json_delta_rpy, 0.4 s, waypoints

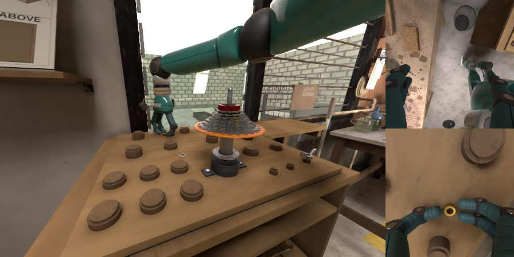R 650 -194 16, 1 0 -100, 96 27 1, 24, tips 0 -21 129, 12 21 130, -12 20 130. L 301 367 361, 0 0 -100, 0 -100 0, 126, tips 0 75 145, 12 -74 147, -12 -74 147. Base. Head -30 16. Camera 180 -47 179, 83 -48 -27, -50 -87 0

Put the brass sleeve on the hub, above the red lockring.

{"right": {"position": {"x": -0.1, "y": -0.2, "z": 0.0}, "grip": 0.10, "thumb": {"thumb_x": 0.0, "thumb_y": 5.5, "thumb_z": 0.0}, "index": {"index_x": 0.0, "index_y": -6.7, "index_z": 0.0}, "middle": {"middle_x": 0.0, "middle_y": -6.7, "middle_z": 0.0}}, "left": {"position": {"x": 0.1, "y": 0.1, "z": -0.1}}, "base": {"forward": -0.1, "left": 0.0, "turn_left": 0.0}}
